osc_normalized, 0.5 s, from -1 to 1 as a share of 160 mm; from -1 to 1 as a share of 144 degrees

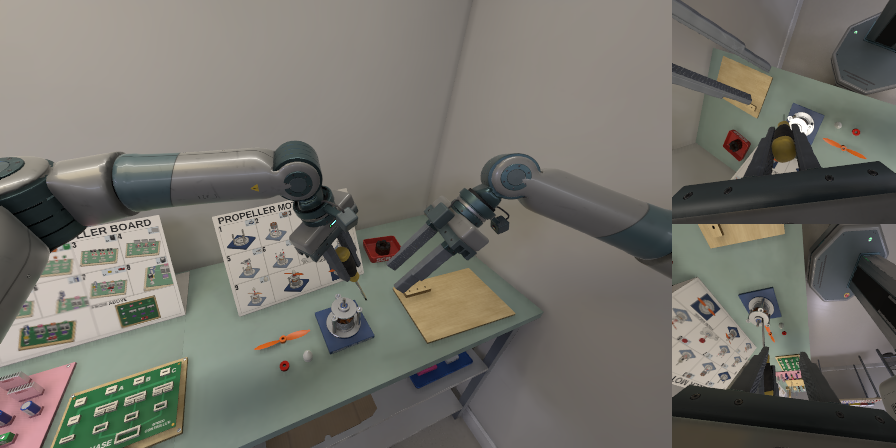R 486 -220 283, 3 63 -78, -98 16 9, 56. L 536 -131 269, 9 -36 -93, -60 73 -34, 29. Base. Camera 142 -21 667, 80 -17 -57, -20 -98 0

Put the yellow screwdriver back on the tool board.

[0.009, 0.340, 0.011, 0.018, -0.016, 0.028, 0.13, -0.220, 0.309, -0.108, -0.094, -0.081, -0.174, 0.71, 0.000, 0.000, 0.000]
